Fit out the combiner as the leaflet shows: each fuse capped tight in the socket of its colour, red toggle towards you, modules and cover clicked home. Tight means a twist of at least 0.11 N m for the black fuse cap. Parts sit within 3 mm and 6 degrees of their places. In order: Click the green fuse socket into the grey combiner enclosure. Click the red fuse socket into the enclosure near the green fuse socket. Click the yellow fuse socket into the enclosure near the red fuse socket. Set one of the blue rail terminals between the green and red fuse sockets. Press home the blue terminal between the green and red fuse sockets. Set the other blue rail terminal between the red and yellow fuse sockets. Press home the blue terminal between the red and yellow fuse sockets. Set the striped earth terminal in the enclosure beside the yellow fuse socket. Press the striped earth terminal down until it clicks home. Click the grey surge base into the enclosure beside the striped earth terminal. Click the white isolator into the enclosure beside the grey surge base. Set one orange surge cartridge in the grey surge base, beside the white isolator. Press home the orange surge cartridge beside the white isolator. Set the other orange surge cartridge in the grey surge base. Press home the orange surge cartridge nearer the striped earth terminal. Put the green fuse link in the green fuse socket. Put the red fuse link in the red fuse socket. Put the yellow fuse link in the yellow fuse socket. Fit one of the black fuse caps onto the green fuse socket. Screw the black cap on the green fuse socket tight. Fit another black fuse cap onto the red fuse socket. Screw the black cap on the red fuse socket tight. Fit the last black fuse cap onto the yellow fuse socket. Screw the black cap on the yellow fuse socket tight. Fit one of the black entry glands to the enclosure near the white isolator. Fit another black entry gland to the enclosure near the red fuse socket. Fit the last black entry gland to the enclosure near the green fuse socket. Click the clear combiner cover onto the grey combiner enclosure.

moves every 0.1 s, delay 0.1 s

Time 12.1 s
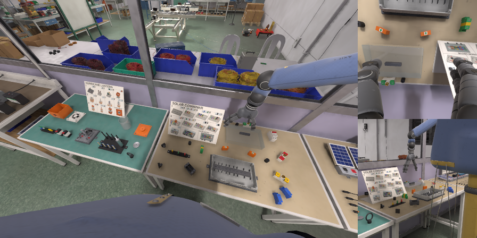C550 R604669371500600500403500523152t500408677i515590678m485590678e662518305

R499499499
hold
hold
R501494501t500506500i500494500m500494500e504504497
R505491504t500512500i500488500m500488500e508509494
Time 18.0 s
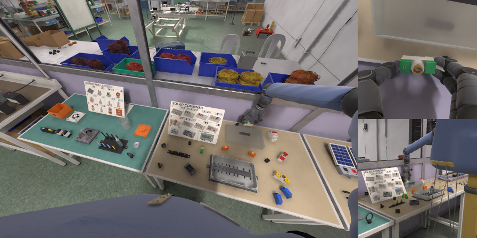C550 R655707412500600500401500515069t500454676i515546678m485546678e656563316

R470465470499492500500
R463479461500488500500
R459491457499484501500
R458498456499481501500
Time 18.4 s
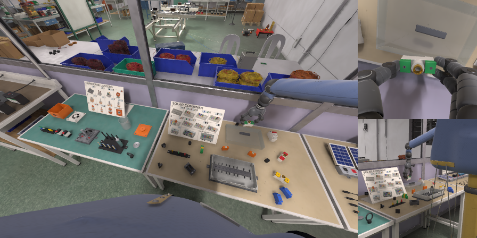C550 R640697397501600501400501498069t500454676i515546678m485546678e666553306

R457500456499479501500e509490489
R457500456499477501500e505489493
R456499456499475501500e507503490
R457499455499474501500e510510487
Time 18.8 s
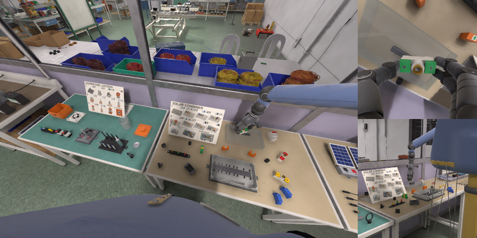C550 R622697377500600500407501464069t500454676i515546678m485546678e671550300

R458499455499474501500e507507491
R458499456499474500500
R457499457499475500500
R457499457499475501500
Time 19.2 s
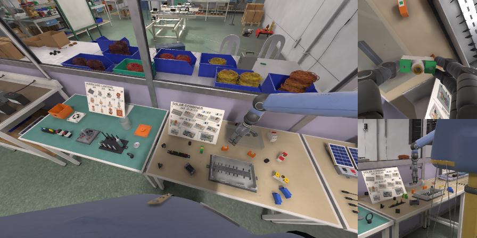C550 R604698358501600500428501430069t500454676i515546678m485546678e672552299

R458499456499476501500
R458499455499477500500e499516502
R458499456499479500500e496516506
R458500457499482501500e490510512
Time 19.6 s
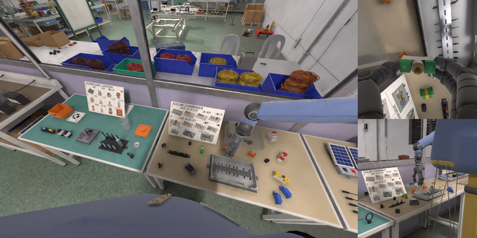C550 R586697339500600500457500410069t500454676i515546678m485546678e670556301

R458501459499484501500
R463507462499489500500
R470512469499493500500
R482515481
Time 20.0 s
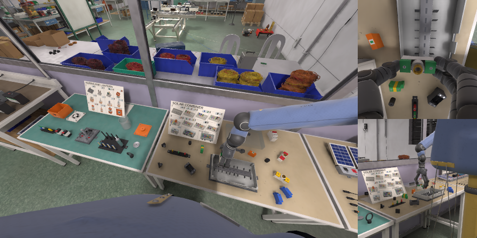C550 R570700322500600499474500403069t500454676i515546678m485546678e664561310

R493513492
R498508497
hold
hold
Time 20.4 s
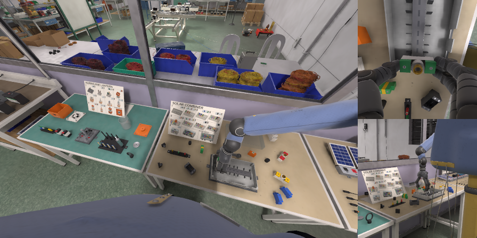C550 R568704320500600499475499403069t500454676i515546678m485546678e662565311

hold
R499503500
R499508500500499500500e498503500
R499512500e497507500
R499514501500499499500
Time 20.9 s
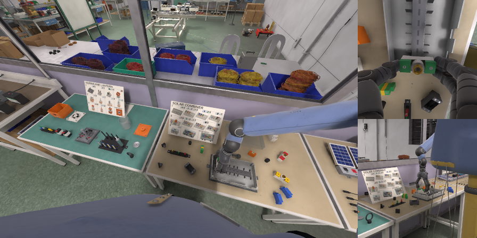C550 R568707321500600499476499403069t500454676i515546678m485546678e661567312

R500516499
R499515499
R499513499
R499510500
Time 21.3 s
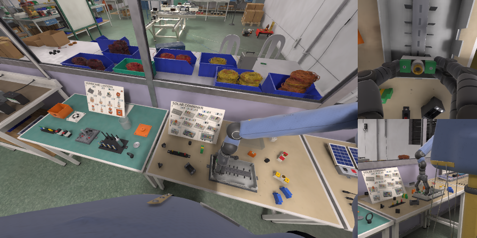C550 R569715321501600498476499403069t500454676i515546678m485546678e660573312

R499509499
R500511499
R500510499
hold
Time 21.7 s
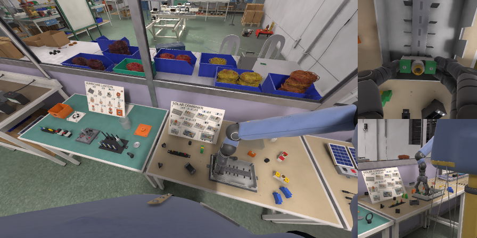C550 R569717321501600499476499403069t500455676i515546678m485546678e660574312

hold
R499502499t500527494i500478496m500478496
R498498499t500509499i500492500m500492500
R498498499t500499500i500501500m500501500
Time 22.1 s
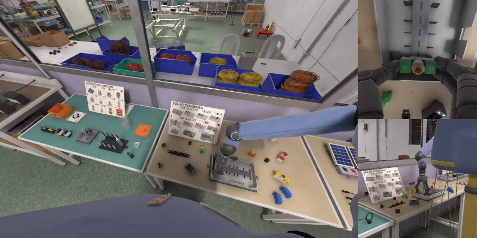C550 R569716321501600499476499403070t500454676i515547678m485546678e660574312

Rt500498500i500502500m500502500
Rt500497500i500503500m500503500
Rt500497500i500503500m500503500
Rt500493500i500506500m500506500
Ri500504500m500504500
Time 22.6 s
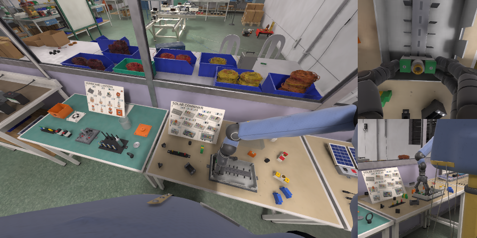C550 R568716321501600499476499403077t500450676i515550678m485550678e660574312

Rt500496501
R499498499
R499492499
R499485500t500496500i500504500m500504500e505488498
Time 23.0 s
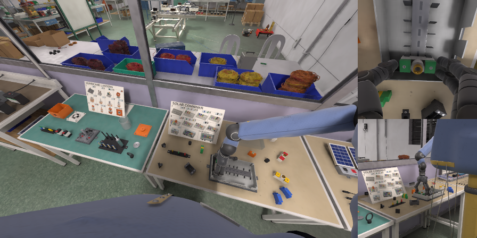C550 R568716321501600499476499403086t500445677i515553678m485553678e660573312

R503474500t500493500i500507500m500508500e509479495
R511466500500501500500m500507500e515473487
R529473502500503500500e526476471
R546485504500505500500e536481456
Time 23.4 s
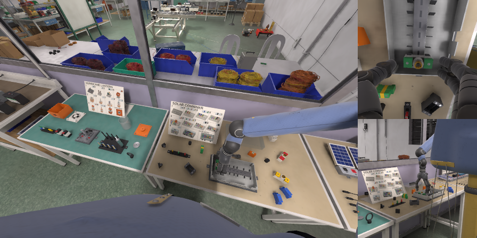C550 R573704321500600499475499403098t500439677i515559678m485560678e667563306

R555494504500507500500
R557498504500508500500
R556499505500509500500
R555498506500509499500e526493453
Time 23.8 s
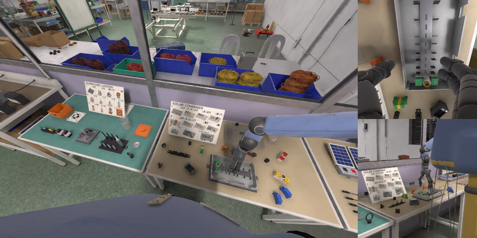C550 R597703324500600499465499406099t500438677i515560678m485560678e682559283

R555498506500510499500e523501451
R556499506501511499500e521506449
R556499505501511499500
R556499506500511499500
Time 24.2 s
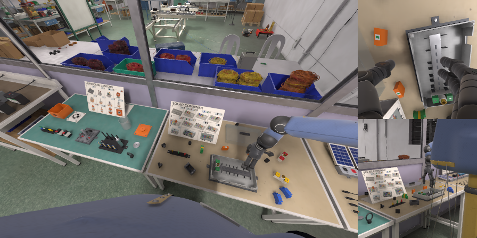C550 R622702327500600499450499413099t500438677i515560678m485560678e690558263

R555498508500511500500
R556499508501511499500e507497474
R556499508501511499500
R555498508501510499500
